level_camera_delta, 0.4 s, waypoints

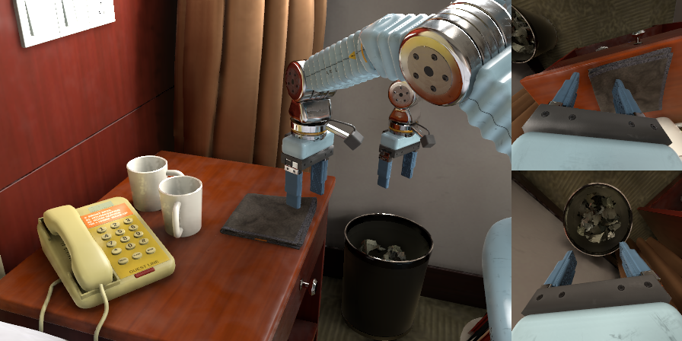R 354 567 1119, 1 100 0, -81 1 -59, 80. L 99 462 839, 1 100 0, -69 0 -72, 62. Camera 1007, 0 44 90, 100 -1 0

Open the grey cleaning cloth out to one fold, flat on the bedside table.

R500500500 L501516500500500500500
